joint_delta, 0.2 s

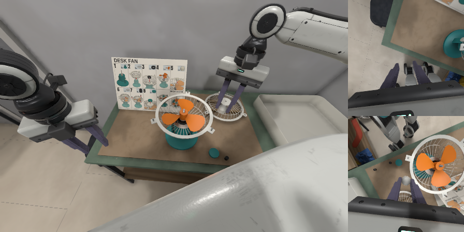R joints 107 74 -96 118 106 -96 -79, 360 -317 252, -7 10 -99, 83 55 0, 30. L joints 111 42 -107 118 102 -81 -103, 387 156 220, 0 0 -100, 7 -100 0, 49. Torso joints 377. Base. Head -21 51. Camera 140 -27 580, 58 -22 -78, -36 -93 0

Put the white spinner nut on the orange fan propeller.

R505414497464516490318470 L501500501500501499499500 B500500500
